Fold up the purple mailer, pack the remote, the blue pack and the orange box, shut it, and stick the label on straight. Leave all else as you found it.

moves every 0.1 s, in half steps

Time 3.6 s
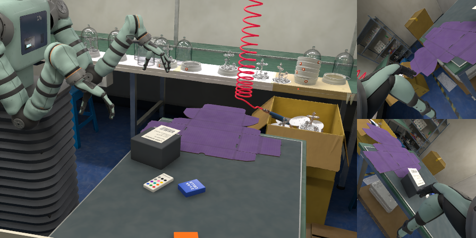C523 R441611517500600500599500486081t513490603i518589604m503590605e377624535 L481603627500600500401500514081t513510603i518411604m503410605e411615634

R498498500 L498496500
B502501496
R498496500 B507502486
B513503472
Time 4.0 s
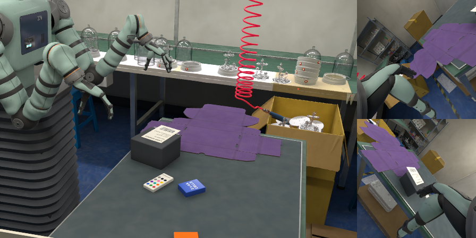C523 R440610514500600500599500483081t513490603i518589604m503590605e377623535 L483603623500600500401500517081t513510603i518411604m503410605e413615633

B519505459
B524506448
L502500500 B529507439
B532508433
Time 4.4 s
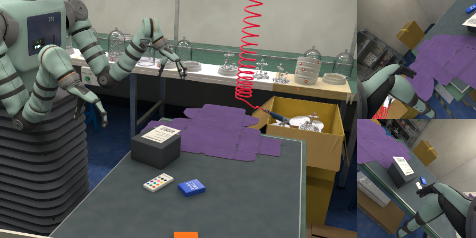C523 R439610501500600500594500466081t513490603i518589604m503590605e379623532 L499604601500600500406500534081t513510603i518411604m503410605e430615624

B534508429
B534507428
B533507430
B531507435
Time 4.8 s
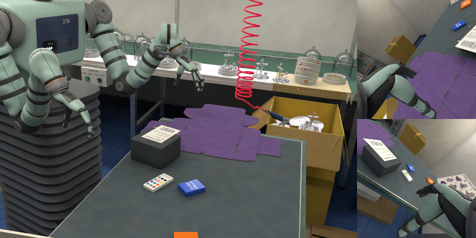C523 R433611484500600500585500447081t513490603i518589604m503590605e382623528 L514604569500600500415500553081t513510603i518411604m503410605e451615606

B527507442
B523506452
B517505463
B511503476
